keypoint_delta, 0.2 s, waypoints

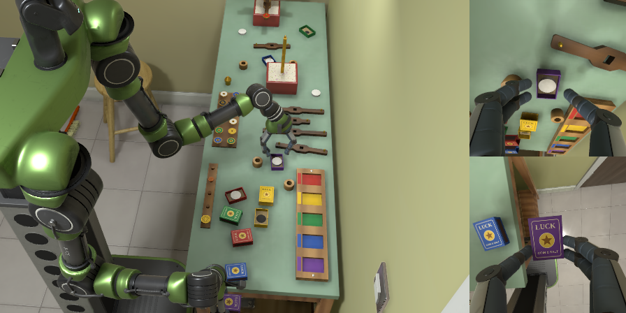R -36 1422 635, 18 98 -1, -8 0 -100, 43, tips 0 -30 145, 12 30 147, -12 30 146. L 149 1447 1210, 0 97 -24, 100 -1 0, 50, tips 0 34 146, 12 -33 147, -12 -33 147. Base. Camera 2259, 0 77 63, 100 0 0

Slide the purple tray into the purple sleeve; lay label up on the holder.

R500500500498500485501500514t500509498i500493499m500492499 L500501502496500501505500499t500501500i500500500m500500500 B500500500
